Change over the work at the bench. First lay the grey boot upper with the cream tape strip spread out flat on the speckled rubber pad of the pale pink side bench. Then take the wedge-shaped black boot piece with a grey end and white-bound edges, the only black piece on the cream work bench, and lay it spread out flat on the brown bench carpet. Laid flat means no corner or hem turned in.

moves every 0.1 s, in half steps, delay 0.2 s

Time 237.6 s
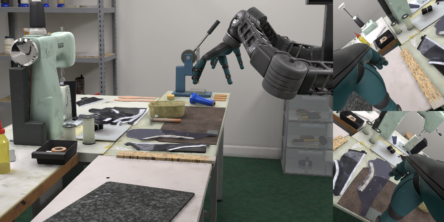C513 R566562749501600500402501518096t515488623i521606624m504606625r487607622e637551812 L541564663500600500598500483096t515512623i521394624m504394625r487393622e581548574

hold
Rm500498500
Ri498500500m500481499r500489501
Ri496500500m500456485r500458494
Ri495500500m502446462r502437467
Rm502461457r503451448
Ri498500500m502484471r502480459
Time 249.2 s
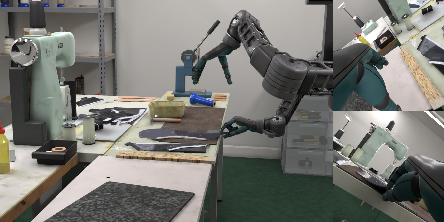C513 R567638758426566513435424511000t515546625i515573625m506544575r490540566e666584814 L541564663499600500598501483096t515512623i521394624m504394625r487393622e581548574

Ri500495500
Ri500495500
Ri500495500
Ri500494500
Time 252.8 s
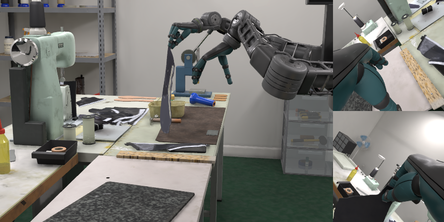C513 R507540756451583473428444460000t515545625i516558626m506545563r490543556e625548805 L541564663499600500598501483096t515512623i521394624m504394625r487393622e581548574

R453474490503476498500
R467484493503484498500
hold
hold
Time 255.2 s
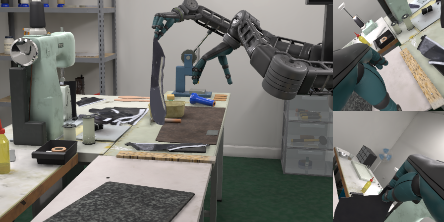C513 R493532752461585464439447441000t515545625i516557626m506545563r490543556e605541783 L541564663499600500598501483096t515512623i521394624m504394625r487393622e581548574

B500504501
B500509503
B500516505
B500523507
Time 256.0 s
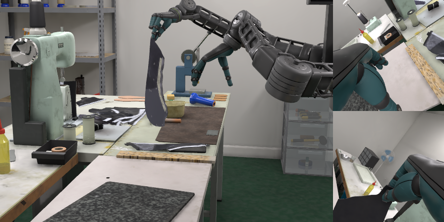C513 R490532739462585463440447440000t515545625i516557626m506545563r490543556e601541772 L540564651499600500599501485096t515512623i521394624m504394625r487393622e581548563

B502550514
B503554516
B503558518
B504562518
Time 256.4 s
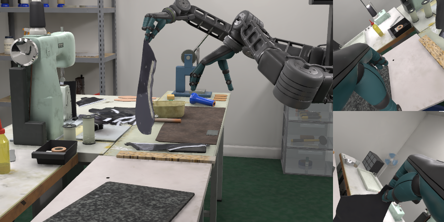C513 R484532713464585462442447438000t515545625i516557626m506545563r490543556e594541750 L537564627499600500599501488096t515512623i521394624m504394625r487393622e582548540

B506565519
B507568520
B508569521
B509571521
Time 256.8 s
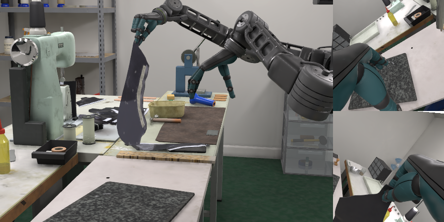C513 R476532676466585460446447435000t515545625i516557626m506545563r490543556e584541720 L534564593500600500600500494096t515512623i521394624m504394625r487393622e584548509

B510571521
R500500500 B512571521
B513571521
B514570521
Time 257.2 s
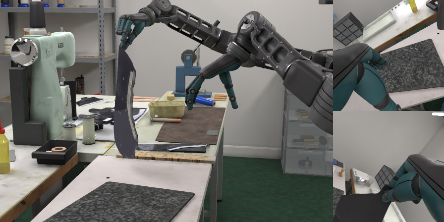C513 R468532633469585458450447431000t515545625i516557626m506545563r490543556e572541684 L531564554499600500600501500096t515512623i521394624m504394625r487393622e586548474

B515569520
B515566520
B516563519
B516560518
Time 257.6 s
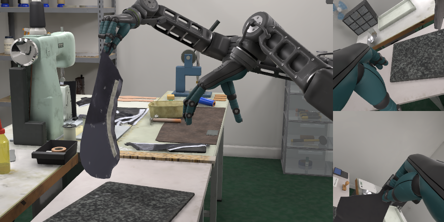C513 R460532590471585456455447428000t515545625i516557626m506545563r490543556e561541647 L528564515499600500600501507096t515512623i521394624m504394625r487393622e588548439

B515556517
B515552516
B515547515
B514542513
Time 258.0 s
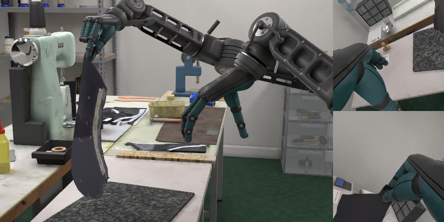C513 R453532552474585454459447426000t515545625i516557626m506545563r490543556e551541615 L525563481499600500599501512096t515512623i521394624m504394625r487393622e590548408

B512537512
B511532510
B510527508
B508521506
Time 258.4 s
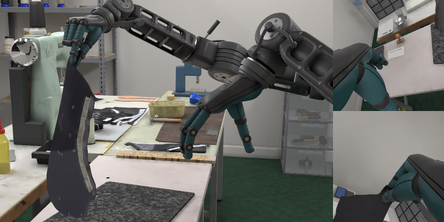C513 R449532524476585453462447424000t515545625i516557626m506545563r490543556e544541591 L524563456499600500599501516096t515512623i521394624m504394625r487393622e591548386

B505515505
B503509503
hold
hold
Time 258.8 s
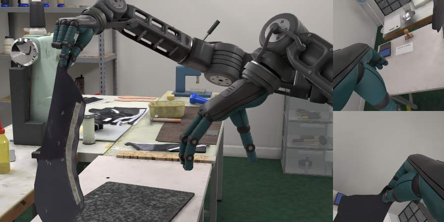C513 R447531510477585452464447423000t515545625i516557626m506545563r490543556e541541579 L523563444499600500598501519096t515512623i521394624m504394625r487393622e592548375

hold
hold
hold
hold
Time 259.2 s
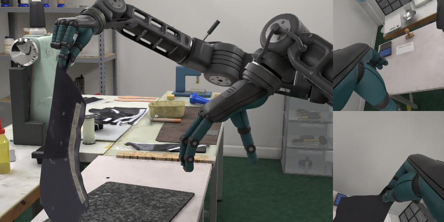C513 R447532510477585453464447423000t515545625i516557626m506545563r490543556e541541578 L523564443499600500598501519096t515512623i521394624m504394625r487393622e592548374

hold
hold
hold
hold
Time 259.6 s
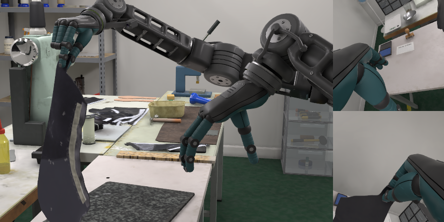C513 R447532509477585452464447423000t515545625i516557626m506545563r490543556e541541578 L523564443499600500598501519096t515512623i521394624m504394625r487393622e592548374

hold
hold
hold
hold
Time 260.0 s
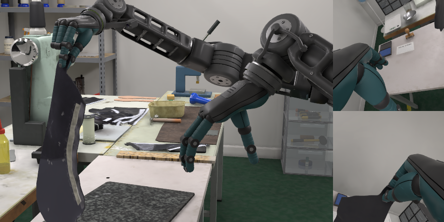C513 R447532509477585452464447423000t515545625i516557626m506545563r490543556e541541578 L523564443499600500598501519096t515512623i521394624m504394625r487393622e592548374

hold
R512526500500496500500
R524552501500492500500
R529576519499492498500
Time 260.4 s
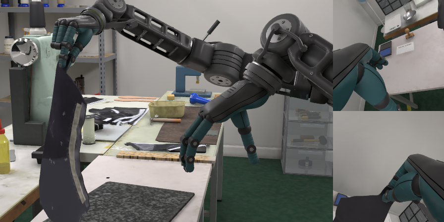C513 R447532509477585452464447423000t515545625i516557626m506545563r490543556e541541578 L523564443499600500598501519096t515512623i521394624m504394625r487393622e592548374

R529584541499494498500
R524588560e526554574
R522586569502498499500
R522584571
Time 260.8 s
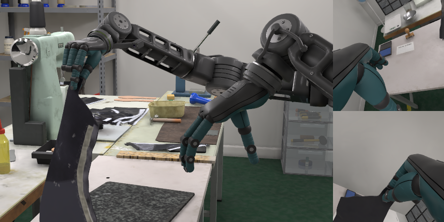C513 R453546513479585451467447422000t515545625i516557626m506545563r490543556e543552589 L523564443499600500598501519096t515512623i521394624m504394625r487393622e592548374

R524582570
R522582571
R519582571502500499500e541530550
R519582571e541524545
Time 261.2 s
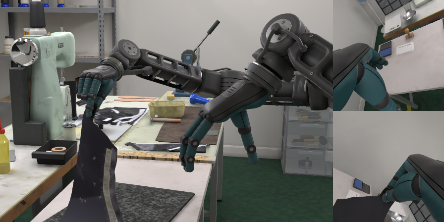C513 R458565529480585452467448421000t515545625i516557626m506545563r490543556e551563604 L523563443499600500598501519096t515512623i521394624m504394625r487393622e592548374

R522582571e541524542
R522584571501498497500
R522582571
R521582570502500499500
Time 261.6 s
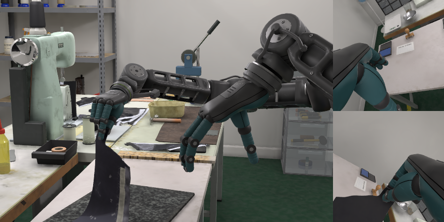C513 R463583544480586453467449421000t515545625i516557626m506545563r490543556e560569615 L523564443499600500598501519096t515512623i521394624m504394625r487393622e592548374

R521582570
R522584571502500499500
R522584571503500498500e528512518
R522582571e521508515
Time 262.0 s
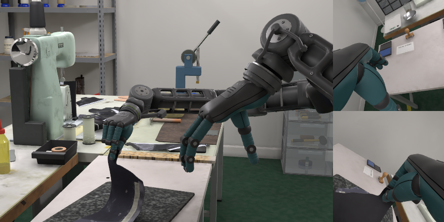C513 R468600560480586453467449420000t515545625i516557626m506545563r490543556e568574621 L523564443499600500598501519096t515512623i521394624m504394625r487393622e592548374

R522582571
R523578573502500499500
R523570573
R520554568503500498500
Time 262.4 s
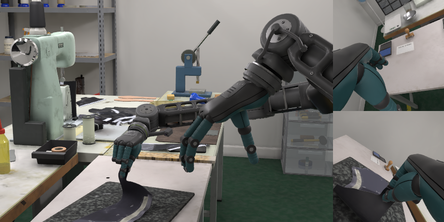C513 R473618575481587454467450420000t515545625i516557626m506545563r490543556e574577624 L523564443499600500598501519096t515512623i521394624m504394625r487393622e592548374

R517538560
R512524549504500500500
R511516536
R507508519
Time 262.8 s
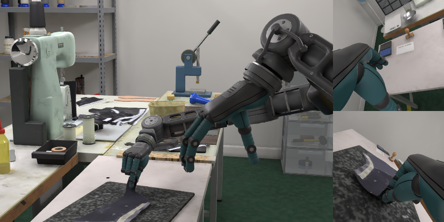C513 R478630590482588455466452419000t515545625i516557626m506545563r490543556e576580624 L523564443499600500598501519096t515512623i521394624m504394625r487393622e592548374

R503504508
hold
hold
hold
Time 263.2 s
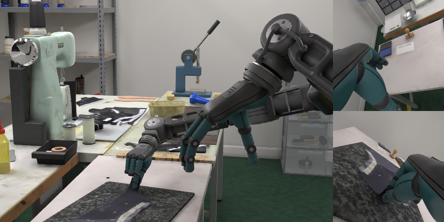C513 R479633595482588457466453418000t514545625i516557626m506545563r490543556e577580625 L523564443499600500598501519096t515512623i521394624m504394625r487393622e592548374

hold
hold
R502498499
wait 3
R500500504t502513496i503487495r500500501
R503500508t501493500i501503499m500500502r500498504
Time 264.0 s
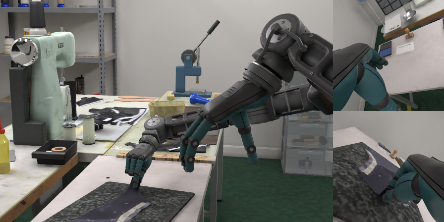C513 R479632595482588457466453418000t514545625i516557626m506545563r490543556e577580625 L523564443499600500598501519096t515512623i521394624m504394625r487393622e592548374

R504498510t500472501i499521500m500499507r500497507
R507498515t500467499i498526499m500499509r500499506
R510496522t500472498i498522499r500499506
R511498529t500481498i500509499m500500504
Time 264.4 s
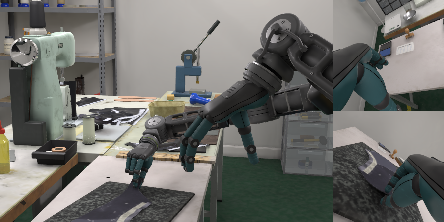C513 R480632597482588457466453418012t515530626i516570626m506544568r490540561e578580625 L523564443499600500598501519096t515512623i521394624m504394625r487393622e592548374

R515496531t500485499i500502500
R519488526t500487499r500500501
R518468503504508495500t500490499
R514450474506516494500t500501501e545442540
